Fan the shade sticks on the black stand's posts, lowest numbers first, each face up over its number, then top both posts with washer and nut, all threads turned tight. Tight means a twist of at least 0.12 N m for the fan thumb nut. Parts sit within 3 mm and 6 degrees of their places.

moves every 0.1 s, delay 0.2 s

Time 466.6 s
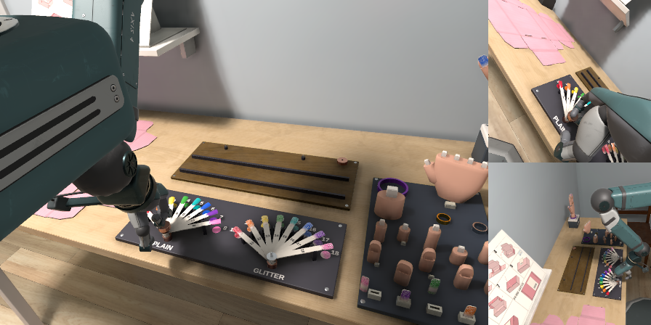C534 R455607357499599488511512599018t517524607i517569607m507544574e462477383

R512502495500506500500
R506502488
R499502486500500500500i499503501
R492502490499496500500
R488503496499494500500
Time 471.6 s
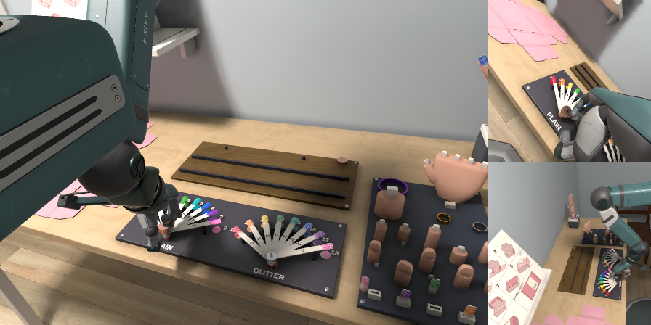C534 R458607355498599489518511598019t517524607i517571608m507544574e467479382

R489503506499494500500
R494503512i499500501
R502502513500500500500i499500501
R509502511500503500500
R513502503500505500500
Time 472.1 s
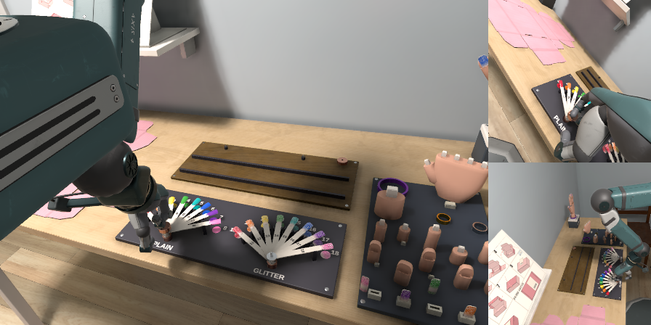C534 R455607357499599488512512599018t517524607i517569608m507544574e462478383

R512502494500506500500i499503501
R506502487i499503501
R499502486499500500500i499503501
R492502491499497500500
R489502497499495500500
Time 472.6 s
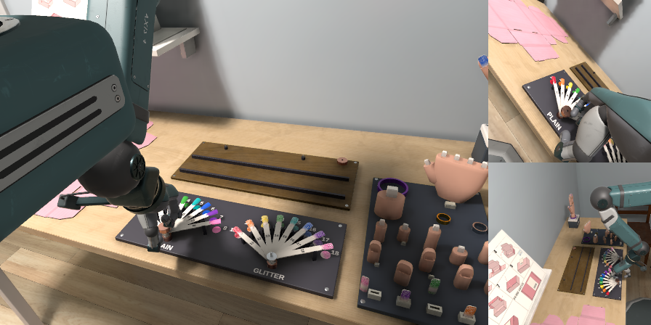C534 R458607355498599489517512598019t517524607i517572608m507544574e467480382

R492502500500496500500i500500501
Ri500499501
R499502500
hold
R499502500499499500500i500499500
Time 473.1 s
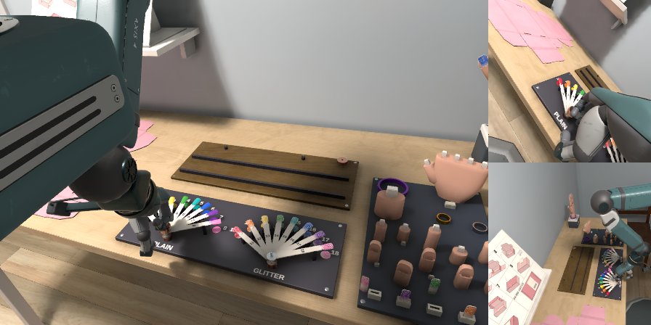C534 R455607354499599489513511599019t517524607i517571608m507544574e463480383

R500500503500495498500t500503499i500496499m500500499
R501498506501491495500t500508497i501492497m500500497
R501498509503489493500t501512496i502489495
R501500510504487493500t500499501i500501501m500500501
R501501510504487492500
